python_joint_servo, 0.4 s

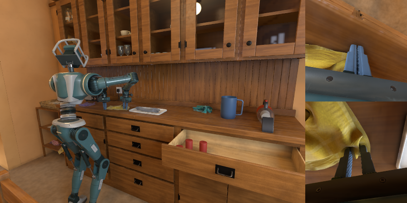R joints 100 42 -119 101 -81 62 46, 457 -181 200, -1 12 -99, 14 -98 -12, 18. L joints 90 19 -105 107 85 -75 102, 375 21 198, 1 0 -100, -22 98 0, 2. Torso joints 437. Base. Camera -845 -1265 599, 85 49 -20, 50 -87 -3
right.servo_j([1.753, 0.740, -2.073, 1.762, -1.412, 1.083, 0.796])
right.gripper.move(0.018)
left.servo_j([1.578, 0.328, -1.840, 1.875, 1.486, -1.313, 1.779])
left.gripper.move(0.002)
torso.move(0.437)
base.move(0.000, 0.000, 0.000)

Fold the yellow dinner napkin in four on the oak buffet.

right.servo_j([1.752, 0.749, -2.075, 1.762, -1.415, 1.083, 0.788])
right.gripper.move(0.009)
left.servo_j([1.575, 0.328, -1.842, 1.873, 1.486, -1.311, 1.777])
left.gripper.move(0.003)
